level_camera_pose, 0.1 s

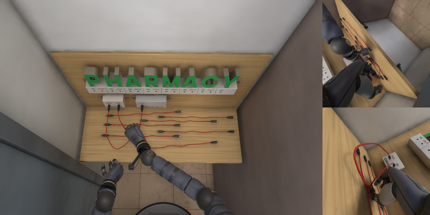R -143 1266 402, -1 79 61, -71 -44 55, 9, tips 12 30 124, 15 65 126, 6 44 74, -10 40 66, -22 39 60. L -245 1184 209, -59 48 65, -80 -40 -44, 10, tips 15 -29 124, 15 -64 125, 7 -44 74, -10 -40 66, -21 -39 60. Base. Camera 1287, 0 92 39, 100 0 0
R464817350499579561429456555009t500500500i500500500m500500500r500500500l500500500 L439796302441548565420460456010t500500500i500500500m500500500r500500500l500500500 B500500500

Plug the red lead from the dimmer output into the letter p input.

R464817350499579561429456555013t506496501i500501500 Lr500499500
